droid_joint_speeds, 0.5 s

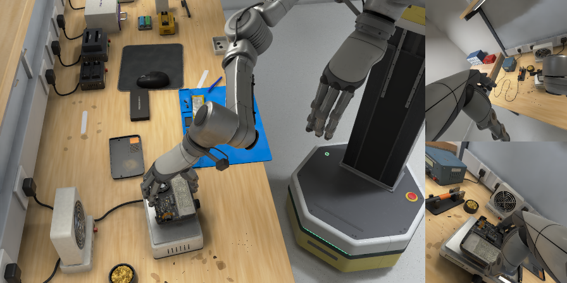R joints 56 25 -51 58 22 -77 80, 830 -247 113, -1 1 -100, 79 -62 -1, 91, tips 11 3 134, 25 110 135, 7 110 136, -11 110 132. L joints 93 42 -62 89 -114 88 -116, 670 26 433, 0 0 -100, -100 0 0, 104, tips 9 10 133, 25 -112 135, 6 -113 135, -11 -113 131. Torso joints 791. Camera 1283 232 1001, -53 -42 -73, -61 79 -1

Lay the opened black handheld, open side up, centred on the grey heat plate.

[0.03, -0.11, -0.06, -0.27, -0.02, 0.18, 0.00, 0.27, 0.000, 0.000, 0.000, 0.000, 0.000, 0.000, 0.000, 0.000, 0.000, 0.000, 0.000, 0.000, 0.00, 0.00, 0.00, 0.00, 0.00, 0.00, 0.00, 0.00, 0.000, 0.000, 0.000, 0.000, 0.000, 0.000, 0.000, 0.000, 0.000, 0.000, 0.000, 0.000, 0.000]
